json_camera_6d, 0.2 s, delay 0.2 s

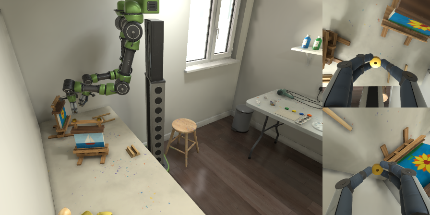R -696 -27 1742, -37 93 7, -11 3 -99, 16, tips 0 -16 145, 12 16 146, -12 16 146. L -644 25 1471, -1 88 47, -44 -43 79, 16, tips 0 17 145, 12 -15 146, -12 -16 146. Base. Camera 955, 1 -88 -47
{"right": {"position": [-0.696, -0.027, 1.742], "rotation": [0.924, 0.370, -0.094, -0.112, 0.028, -0.993], "gripper": 0.016, "thumb": [0.000, -0.016, 0.145], "index": [0.012, 0.016, 0.146], "middle": [-0.012, 0.016, 0.146]}, "left": {"position": [-0.644, 0.025, 1.471], "rotation": [-0.896, 0.205, -0.395, -0.445, -0.429, 0.786], "gripper": 0.016, "thumb": [0.000, 0.017, 0.145], "index": [0.012, -0.015, 0.146], "middle": [-0.012, -0.016, 0.146]}, "base": [0.000, 0.000, 0.000]}

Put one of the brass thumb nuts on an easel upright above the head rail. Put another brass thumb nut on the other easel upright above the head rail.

{"right": {"position": [-0.698, -0.059, 1.716], "rotation": [0.717, 0.446, -0.536, -0.475, -0.249, -0.844], "gripper": 0.001, "thumb": [0.000, -0.008, 0.142], "index": [0.012, 0.009, 0.144], "middle": [-0.012, 0.010, 0.144]}, "left": {"position": [-0.730, -0.042, 1.430], "rotation": [-0.677, 0.340, -0.653, -0.736, -0.327, 0.593], "gripper": 0.001, "thumb": [0.000, 0.009, 0.142], "index": [0.012, -0.008, 0.144], "middle": [-0.012, -0.009, 0.144]}, "base": [0.000, 0.000, 0.000]}
